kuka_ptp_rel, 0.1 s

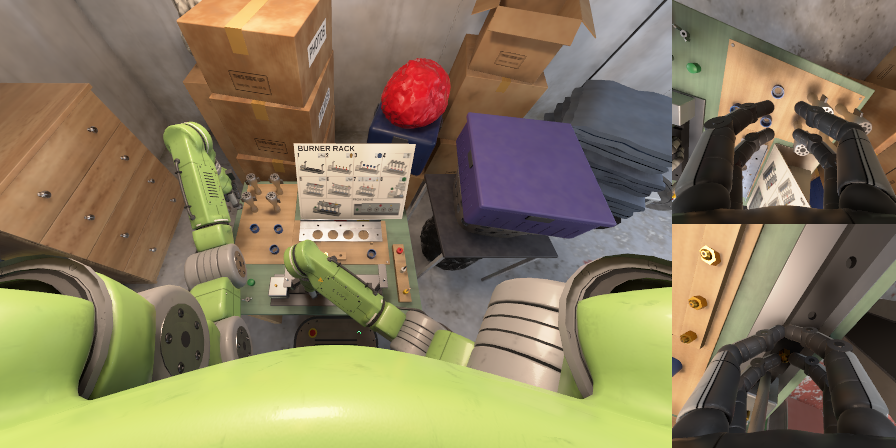R joints -55 -27 52 75 136 125 -21, 273 77 50, 0 0 -100, -84 -54 0, 0, tips 19 -5 145, 18 7 145, -18 13 145, -18 -12 144. L joints 18 -2 62 54 117 151 -61, 510 341 189, 0 0 -100, 94 34 0, 22, tips 18 19 146, 18 -19 146, -18 -19 146, -18 19 146. Torso joints 790. Base. Head 0 62. Camera 97 1 811, 47 0 -88, 0 -100 0

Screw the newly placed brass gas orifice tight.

R: PTP_REL {A1 -0.21, A2 0.14, A3 -1.13, A4 1.31, A5 -0.30, A6 0.50, A7 8.22}
